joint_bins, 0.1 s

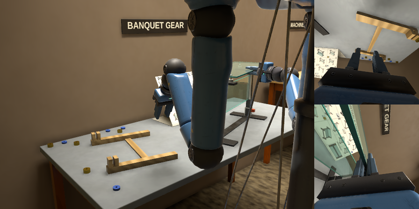R joints 36 0 121 62 -51 41, 568 -377 331, 99 14 2, -2 0 100, 10. L joints -7 -4 142 -3 -108 7, 443 181 210, 51 -1 -86, -2 100 -3, 36. Torso joints 611. Base. Camera -532 657 532, 88 -41 -25, -43 -90 -2

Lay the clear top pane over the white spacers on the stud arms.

128 127 127 129 128 126 0 128 128 128 128 128 128 98 128 128 128 128
